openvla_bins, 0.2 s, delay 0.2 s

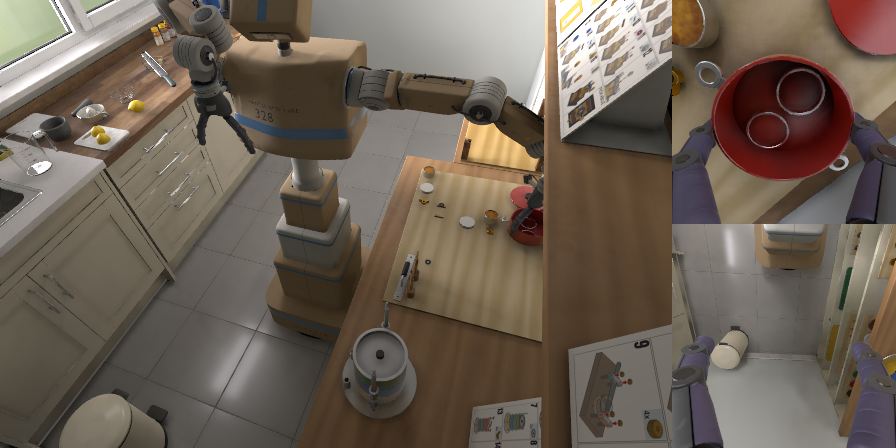R -283 -205 976, 7 67 74, 94 21 -27, 126, tips 0 -74 146, 0 74 147. L 606 -1 1173, 7 67 74, 93 -31 19, 113, tips 0 64 147, 0 -65 148. Base. Camera 957, -7 -67 -74

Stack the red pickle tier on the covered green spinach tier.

128 128 128 128 128 128 255 128 128 128 128 128 128 105 127 114 129 145 146 198 128 128 128 128 128 128 128 128 128
